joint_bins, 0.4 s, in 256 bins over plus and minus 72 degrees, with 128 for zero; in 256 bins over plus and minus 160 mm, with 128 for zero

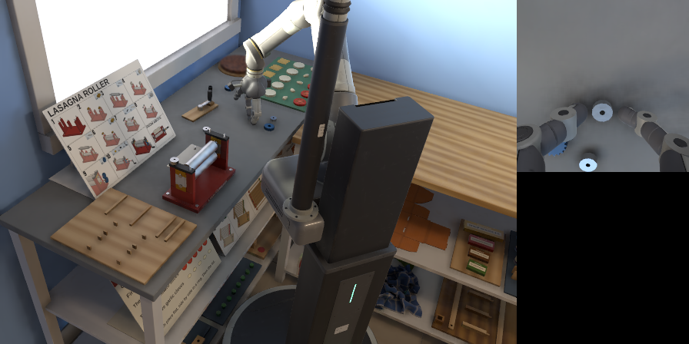R joints 18 45 23 94 -37 53 8, 652 -11 884, 0 0 -100, 99 -11 0, 37, tips 0 -31 176, 30 125 157, 0 29 178, -30 124 157. Torso joints 778. Base. Camera -822 657 1870, 71 -35 -62, -38 -92 8

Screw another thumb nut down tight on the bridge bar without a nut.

128 128 128 128 128 128 128 39 128 133 128 128 128 128 128 121 128 128 128 128 128 128 128 128
